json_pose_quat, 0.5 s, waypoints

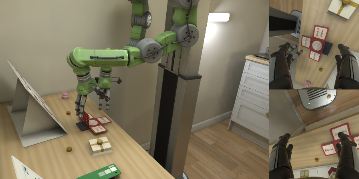R 340 -53 74, 6 -12 -99, 25 96 -10, 126, tips 18 -74 147, 18 74 147, -18 74 146, -18 -74 147. L 437 80 120, -25 -7 -97, 91 32 -26, 126, tips 18 74 147, 18 -74 147, -18 -74 147, -18 74 147. Base. Camera 725 1001 625, -44 -80 -39, -89 46 6
{"right": {"position": [0.340, -0.053, 0.074], "rotation": [0.035, 0.124, 0.990, -0.055], "gripper": 0.126, "thumb": [0.018, -0.074, 0.147], "index": [0.018, 0.074, 0.147], "middle": [-0.018, 0.074, 0.146], "ring": [-0.018, -0.074, 0.147]}, "left": {"position": [0.437, 0.080, 0.120], "rotation": [0.084, -0.576, -0.807, 0.102], "gripper": 0.126, "thumb": [0.018, 0.074, 0.147], "index": [0.018, -0.074, 0.147], "middle": [-0.018, -0.074, 0.147], "ring": [-0.018, 0.074, 0.147]}, "base": [0.000, 0.000, 0.000]}

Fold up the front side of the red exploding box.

{"right": {"position": [0.288, -0.022, 0.036], "rotation": [-0.034, 0.117, 0.990, -0.065], "index": [0.018, 0.075, 0.147], "middle": [-0.018, 0.074, 0.147]}, "left": {"position": [0.461, 0.128, 0.110], "rotation": [0.073, -0.426, -0.901, 0.035], "ring": [-0.018, 0.075, 0.146]}}
